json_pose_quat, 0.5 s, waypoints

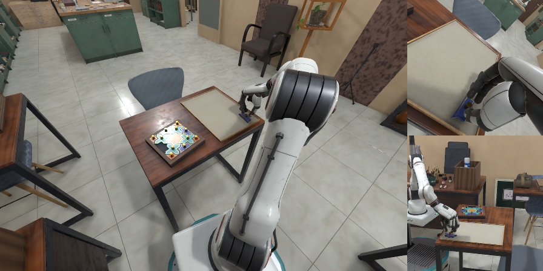R 577 -363 58, 0 0 -100, 96 26 0, 21, tips 22 45 177, 34 87 178, 9 88 178, -14 57 94, -30 56 85. Base. Camera 15 125 612, 64 -26 -73, -37 -93 0
{"arm": {"position": [0.577, -0.363, 0.058], "rotation": [0.001, 0.606, 0.795, 0.001], "gripper": 0.021, "thumb": [0.022, 0.045, 0.177], "index": [0.034, 0.087, 0.178], "middle": [0.009, 0.088, 0.178], "ring": [-0.014, 0.057, 0.094], "little": [-0.030, 0.056, 0.085]}, "base": [0.000, 0.000, 0.000]}

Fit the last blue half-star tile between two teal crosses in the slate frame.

{"arm": {"position": [0.577, -0.363, 0.042], "gripper": 0.019, "thumb": [0.022, 0.048, 0.177], "index": [0.034, 0.085, 0.178], "middle": [0.009, 0.085, 0.178], "ring": [-0.014, 0.057, 0.093]}}
